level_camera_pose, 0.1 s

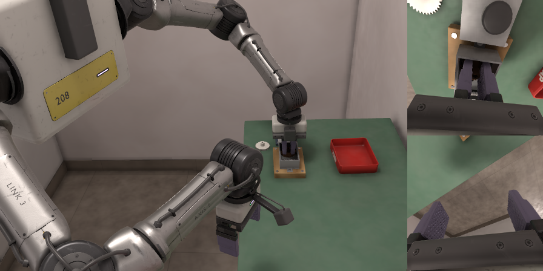R 18 637 601, 0 100 0, -49 0 -87, 94. L 189 756 1034, 0 100 0, 99 0 -10, 13. Camera 808, -5 55 83, 100 9 0
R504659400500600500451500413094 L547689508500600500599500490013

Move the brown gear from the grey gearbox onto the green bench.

L547685508500600500599500490000
